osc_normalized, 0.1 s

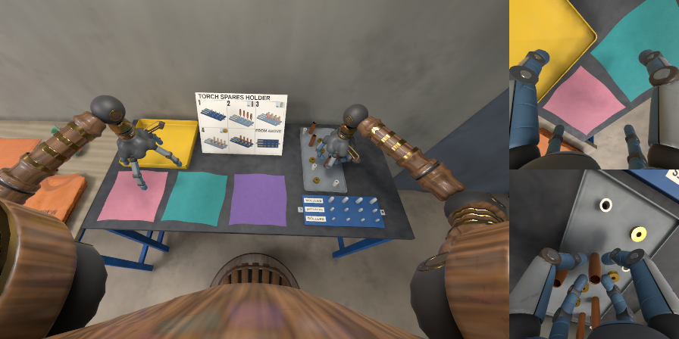R 642 -341 62, 0 0 -100, 37 93 0, 43, tips 0 -32 179, 32 0 178, 0 31 179, -31 0 179. L 528 442 168, 0 0 -100, 0 -100 0, 195, tips 0 110 179, 110 0 179, 0 -110 179, -110 0 179. Base. Camera 104 3 847, 51 2 -86, 3 -100 0

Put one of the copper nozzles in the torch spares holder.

[0.000, 0.000, 0.000, 0.000, 0.000, 0.000, 0.57, 0.000, 0.014, 0.000, -0.014, 0.000, 0.000, 0.000, -0.017, 0.002, 0.017, 0.000, 0.002, 0.000, 0.000, 0.000, 0.000, 0.000, 0.000, -1.00, 0.000, 0.000, 0.000, 0.000, 0.000, 0.000, 0.000, 0.000, 0.000, 0.000, 0.000, 0.000, 0.000, 0.000, 0.000]
